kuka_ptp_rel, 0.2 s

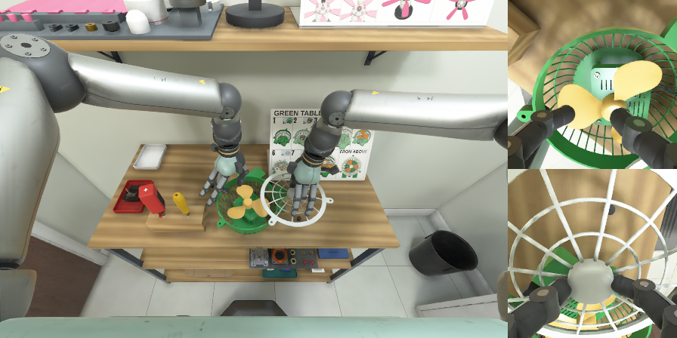R joints 98 37 -107 107 -69 9 -26, 491 -136 153, -6 16 -99, -99 -11 4, 32, tips 0 -27 144, 23 78 145, 0 23 146, -23 78 145. L joints 106 15 -118 94 -67 20 -65, 510 70 157, -12 0 -99, 61 -79 -8, 30, tips 0 25 145, 23 -101 131, 0 -23 147, -23 -101 131. Torso joints 777. Base. Head 0 50. Camera 134 -1 699, 64 0 -77, 0 -100 0

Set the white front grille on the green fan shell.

R: PTP_REL {A1 -0.23, A2 -6.86, A3 0.86, A4 -1.97, A5 0.62, A6 -0.06, A7 6.91}
R: GRIP(17.1)
L: PTP_REL {A1 -1.39, A2 -1.70, A3 -3.18, A4 -10.27, A5 0.24, A6 3.86, A7 -6.90}
L: GRIP(29.8)
SET_torso({t1 -0.8})
